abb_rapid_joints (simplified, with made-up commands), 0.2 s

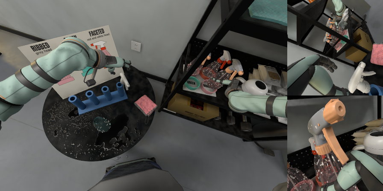R joints 75 103 -98 107 142 58 20, 594 -544 196, 84 20 -50, 23 -97 -1, 59, tips 13 4 105, 17 73 105, 4 79 106. L joints 83 43 -46 95 86 -61 -10, 654 -8 245, 29 -14 -95, -15 97 -19, 54, tips 13 -6 104, 18 -73 105, 4 -73 105. Torso joints 12. Base. Head -12 34. Camera 334 -19 636, 41 -16 -90, -17 -98 10
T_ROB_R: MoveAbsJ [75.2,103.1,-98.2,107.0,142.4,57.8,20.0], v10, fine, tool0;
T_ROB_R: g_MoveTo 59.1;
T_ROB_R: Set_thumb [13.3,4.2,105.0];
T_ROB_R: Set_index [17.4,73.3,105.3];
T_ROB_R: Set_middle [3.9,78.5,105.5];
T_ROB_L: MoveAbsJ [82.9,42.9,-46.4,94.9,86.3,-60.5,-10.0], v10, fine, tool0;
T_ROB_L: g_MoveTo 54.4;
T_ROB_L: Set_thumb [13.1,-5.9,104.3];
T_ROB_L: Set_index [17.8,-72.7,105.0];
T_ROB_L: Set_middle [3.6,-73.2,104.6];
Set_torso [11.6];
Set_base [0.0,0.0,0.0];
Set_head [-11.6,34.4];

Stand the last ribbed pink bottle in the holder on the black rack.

T_ROB_R: MoveAbsJ [75.2,103.2,-98.1,107.0,142.4,57.8,19.9], v10, fine, tool0;
T_ROB_R: g_MoveTo 44.2;
T_ROB_R: Set_thumb [16.3,42.5,97.9];
T_ROB_R: Set_index [17.4,47.8,101.5];
T_ROB_R: Set_middle [3.9,64.3,104.2];
T_ROB_L: Set_thumb [13.0,-6.0,104.3];
T_ROB_L: Set_index [17.1,-73.2,105.1];
T_ROB_L: Set_middle [3.1,-73.7,104.5];
